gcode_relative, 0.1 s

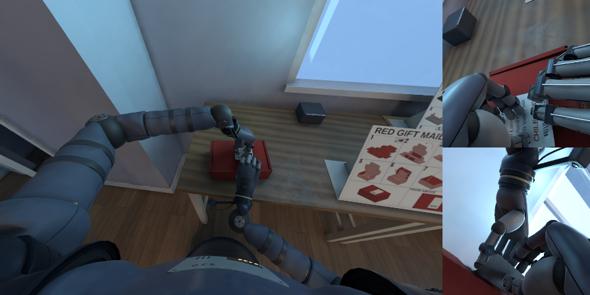R 455 -63 904, 92 -19 -35, 35 0 94, 8, tips 15 34 124, 21 56 125, 4 58 124, -12 55 121, -28 55 110. L 500 -48 892, -6 5 -100, -46 88 8, 23, tips 15 -29 124, 21 -66 126, 4 -68 126, -13 -65 122, -27 -68 109. Base. Head 5 52. Camera 125 7 1390, 61 5 -79, 9 -100 0

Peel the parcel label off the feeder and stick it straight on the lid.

T1 G91 G1 X0.0 Y0.0 Z0.0 A0.0 B0.0 C0.0 S7.1
T2 G91 G1 X0.0 Y0.0 Z0.0 A0.0 B0.0 C0.0 S22.3
T2 M100 (middle) -0.6 1.4 -0.7
